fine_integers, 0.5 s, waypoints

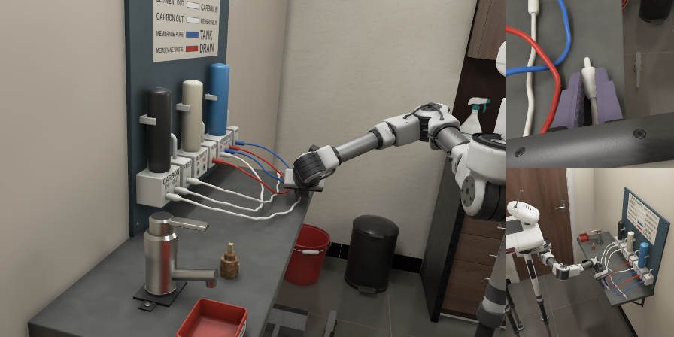R 638 -375 16, 12 -81 -58, -99 -14 -1, 13. Camera 569 839 466, 17 -93 -31, -98 -20 7
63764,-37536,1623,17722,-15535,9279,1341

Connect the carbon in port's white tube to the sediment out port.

65517,-34023,11782,21081,-12252,11100,0
